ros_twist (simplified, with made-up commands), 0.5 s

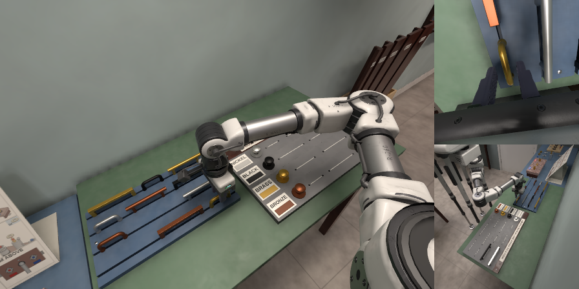R 615 60 64, 0 0 -100, 100 1 0, 30. Base. Camera 310 203 613, 63 -32 -71, -53 -85 -8

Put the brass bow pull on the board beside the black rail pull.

twist: {linear: {x: 0.000, y: 0.000, z: -0.022}, angular: {x: 0.00, y: 0.00, z: 0.00}}
gripper: {position: 0.030}
cmd_vel: {linear: {x: 0.000, y: 0.000}, angular: {z: 0.000}}
